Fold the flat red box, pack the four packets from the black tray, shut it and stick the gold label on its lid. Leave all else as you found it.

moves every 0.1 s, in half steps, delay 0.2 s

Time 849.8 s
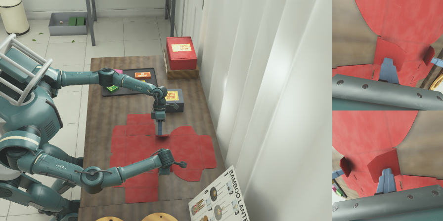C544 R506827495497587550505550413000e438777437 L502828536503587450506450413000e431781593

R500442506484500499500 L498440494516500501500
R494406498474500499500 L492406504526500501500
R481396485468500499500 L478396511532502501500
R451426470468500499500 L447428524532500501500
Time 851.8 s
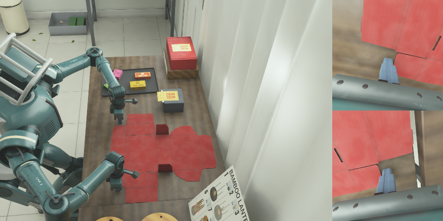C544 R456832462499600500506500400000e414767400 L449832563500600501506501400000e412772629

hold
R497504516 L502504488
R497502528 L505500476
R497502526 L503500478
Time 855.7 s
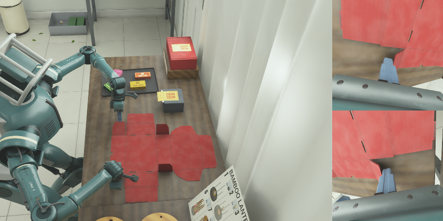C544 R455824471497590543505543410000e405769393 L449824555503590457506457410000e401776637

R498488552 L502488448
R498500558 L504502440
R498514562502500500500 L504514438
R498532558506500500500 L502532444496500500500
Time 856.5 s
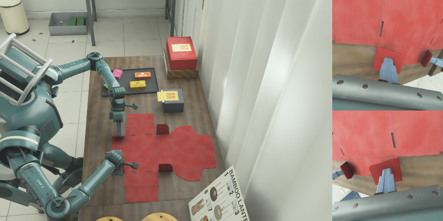C544 R454828492497587550505550413000e416772401 L451828534503586450505450414000e412781627

R502444502490500500500 L500480496502500500500
R508412502482508501500 L500460498508500500500
R514404505480520503540 L500448500510500500500
R524432509480538507540 L500442500510500500500
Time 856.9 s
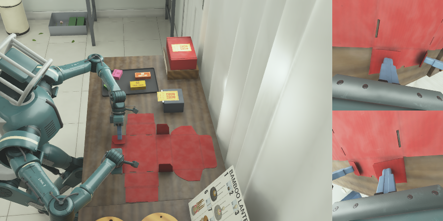C544 R454821494497588547504547412000e418768403 L451827533503586449505449414000e413779626

R534466513482554511540 L498440502510500500500
R538488513483562513540 L490444510514500501500
R536496513485564513540e530468545 L479452521518500501500
R535500515486566511540 L465468533522500503500
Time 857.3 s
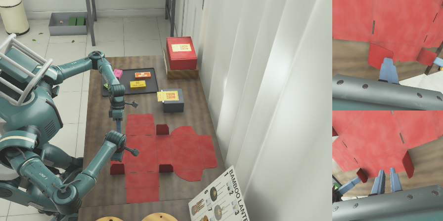C544 R460809496503594534474534410023e425760411 L450814533503590456505456410000e416772624

R535500515486564511534 L456486540522500503500
R536502513486564511500 L452500544522500503500
R534500513486564511500 L452508542520500501500
R533502515486564511500 L461522537518502501500
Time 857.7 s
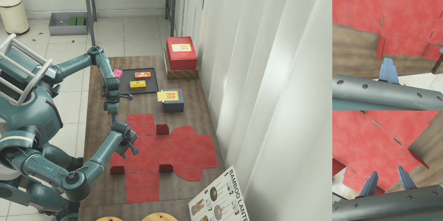C544 R467809499507598521432520430059e431754421 L443809540502596471506471405000e414766626

R533504515486562511500 L471536529514502503500
R532514513486562511500 L483544515508500502500e494510508
R530528513486560511500 L496546506e498512504
R520556511490542508500 L502540500
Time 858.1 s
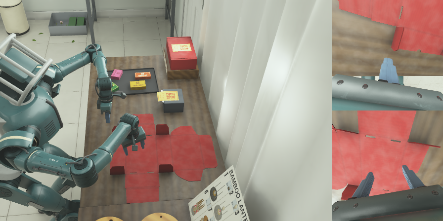C544 R475810502504600507406506468070e436752434 L435814547501598482506482402000e412767629

R510578506496522504500 L502534500
R504574500 L502528500
R500554500500502500500 L500522500
R500528500e502506504 L500512500
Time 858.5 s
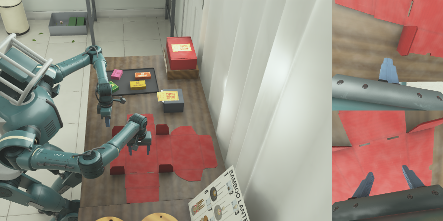C544 R478822504499600500400499494070e439758441 L435823548501598483506483402000e412770629

hold
hold
hold
hold
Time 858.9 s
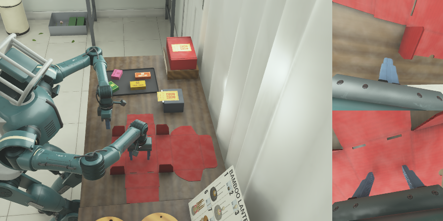C544 R478828504500600500400500494070e439759441 L435825548501598483506483402000e412771629

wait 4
R502510496500498500500 L501500480
R504520492 L501500462500498500500
R502526492500498500500 L511500462
R500524498 L521498475500498498500
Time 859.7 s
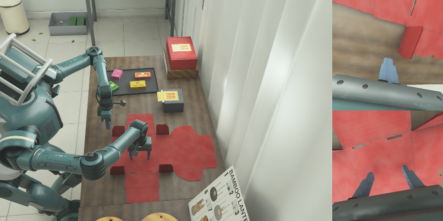C544 R479830503500600500400500493070e439760441 L435825544501598483506483402000e415771626

R500516502 L520494489
L520488497
L522478501
R498516500 L528468503
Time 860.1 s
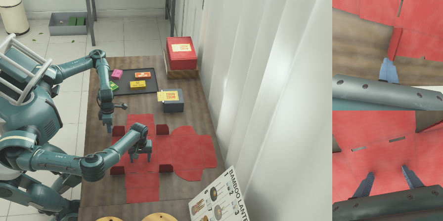C544 R479831503501600500400501493070e439761440 L438824540502598483507483402000e418770622

L536464503
L546466504
L554470504
L558476504
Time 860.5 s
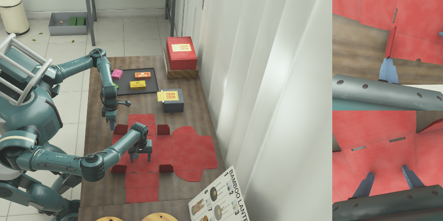C544 R479831503501600501400501493070e440761441 L444817541501598483507483402000e419767621

L560488506
L560498506
L556510506
L550518506e511502484
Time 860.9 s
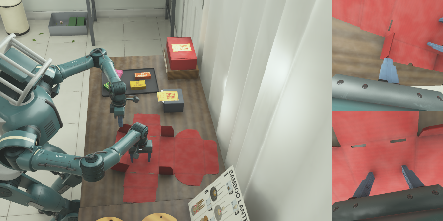C544 R479831503501600501400501493069e440761441 L455812541501598482507482402000e421766618

L542526506e509500486
R494512498 L532530507e506508490
R490484498 L518532507
R484450497498500502481 L508530504
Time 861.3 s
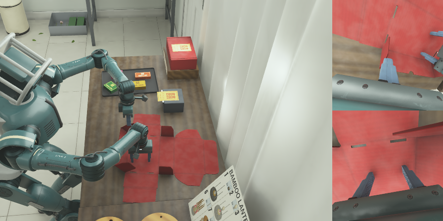C544 R479831503501600501400501493069e440761441 L465812542503598482507482402000e423765615

R484416499500500498500 L498528502
R478408501
R464424499
R450450496500500502495
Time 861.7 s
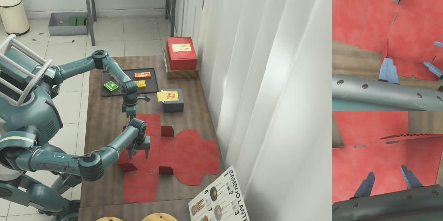C544 R476819503501600500400501493057e438754437 L467812542504598482507482402000e423765615

R434480496
R428500497e485484471
R452526498
R482546499500500500460
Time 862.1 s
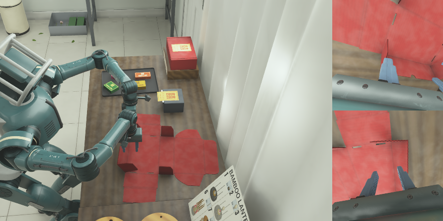C544 R463810502500600500400500493048e434749432 L467812542504598482507482402000e423765615

R500546500500500502460
R506532500500500502461
R518528501
R522524503
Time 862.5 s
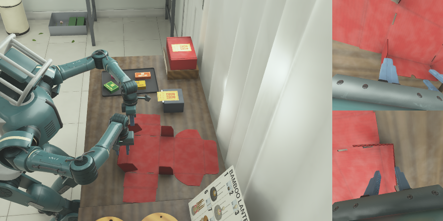C544 R458816501500600500400500493026e435751431 L467812542504598482507482402000e423765615

R518522505
R514512503
hold
L500524500500500504540
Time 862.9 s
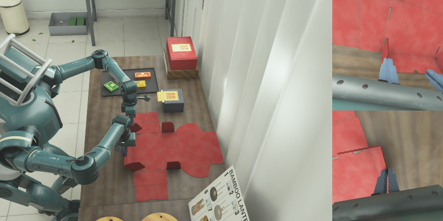C544 R460818501500600499400500492005e435752432 L466812542503598482507482402000e423765615

L506494502502494504540
R510512506 L518466511504484506540
R499510516 L543460518504464504540
R493506530502502498500 L565478528506444504540
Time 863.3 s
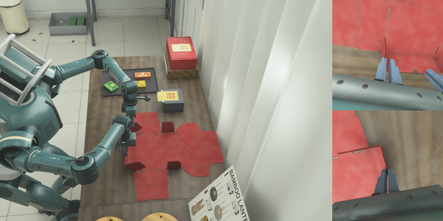C544 R461818502500600499400500492006e435753432 L467811543502599483510483402017e424764613

R488508540 L575500535508434506536
R488506544502502500500 L577504535508432506500
R490506544 L577506535508432506500
R493504538 L577508535510432506500
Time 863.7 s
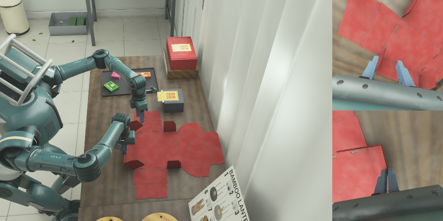C544 R458819507500600499400500494005e437752437 L481806549503599489549489414053e427761607

R497504526 L577508535510432506500
L575508533508434504500
L557518526506450502500
L537526517506466502500
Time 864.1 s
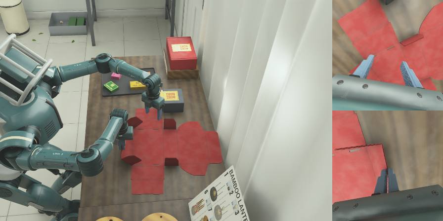C544 R456819513500600499400499495005e438752441 L497808556501600497586497449067e432760594

L520522509504482502500
hold
hold
L502500500500502498500
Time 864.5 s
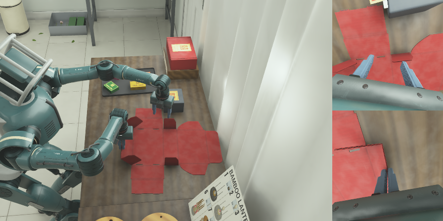C544 R456819513499600499400499495005e438752441 L504811559499600500595501469067e434762586

hold
L500502500
L500502500
L498502496500496500500
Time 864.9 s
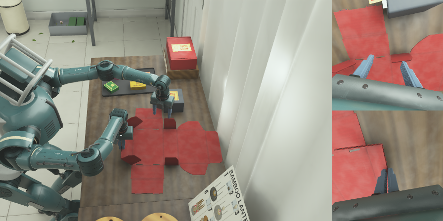C544 R456819513500600499400499495005e438752441 L504811559500600500595500468067e434762587

L485500473500482500500
L470502447500466500500
L463514429500456500500
L461534426498456500500
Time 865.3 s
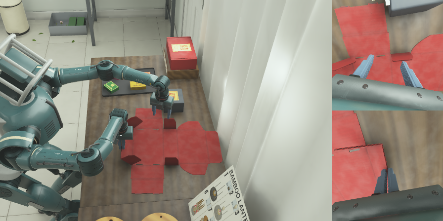C544 R456819513499600499400499495005e438752441 L501811555500600500597500477067e433761588

L470560449498472502500
L483578475500488502500
L490574488
L492558490
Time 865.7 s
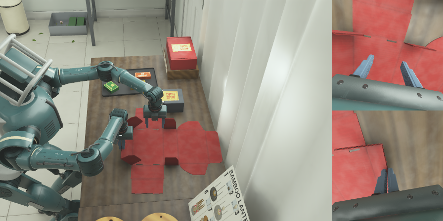C544 R456819513500600499400499495005e438752441 L494820543500600500600500502067e434767587

L496542494
R504500502502498498500 L498530496
R508496500502502498500 L498518500
R514492501502504498500
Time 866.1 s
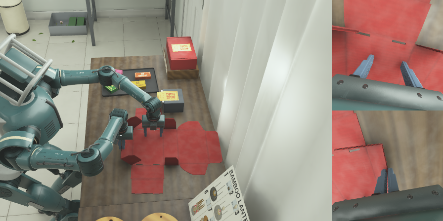C544 R456819513499600499400499495005e438752441 L493831541500600500600500502067e434771587

R524488499
R530488499500500500500
R536490499
R540494500
